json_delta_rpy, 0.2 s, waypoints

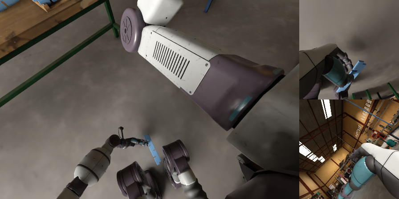R 513 -530 1214, 75 -64 15, -65 -70 30, 119, tips 21 -14 152, 30 130 154, 6 130 155. L 296 5 90, -54 -84 0, 1 -1 100, 15, tips 22 -41 152, 33 -76 154, 9 -76 154. Base. Head -25 69. Camera 288 -24 1013, 33 -15 -93, -42 -91 0

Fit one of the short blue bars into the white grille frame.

{"right": {"position": {"x": 0.0, "y": 0.3, "z": -0.6}, "rotation": {"roll": 0.0, "pitch": 0.0, "yaw": -0.4}}, "left": {"position": {"x": 0.0, "y": -16.4, "z": 0.3}, "rotation": {"roll": -0.5, "pitch": -0.6, "yaw": -0.7}, "grip": 0.11, "thumb": {"thumb_x": 0.0, "thumb_y": -2.5, "thumb_z": -0.1}, "index": {"index_x": 0.0, "index_y": 1.5, "index_z": 0.2}, "middle": {"middle_x": 0.0, "middle_y": 1.6, "middle_z": 0.1}}, "base": {"forward": 0.6, "left": -0.1, "turn_left": 0.0}, "head": {"pan": 0.1, "tilt": 0.0}}
